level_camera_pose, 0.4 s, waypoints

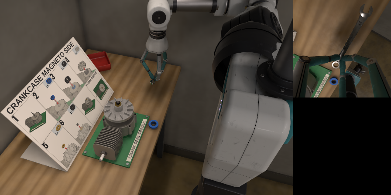R 40 698 806, 0 100 -1, 94 0 -33, 1, tips 0 -12 197, 4 2 199, -3 3 198. Base. Camera 815, 0 71 70, 100 0 0
R510675452500600499594500467001t500500500i500500500m500500500 B500500500

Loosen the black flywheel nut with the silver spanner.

R503654440500600500592500462059t500531486i458475472m541475472
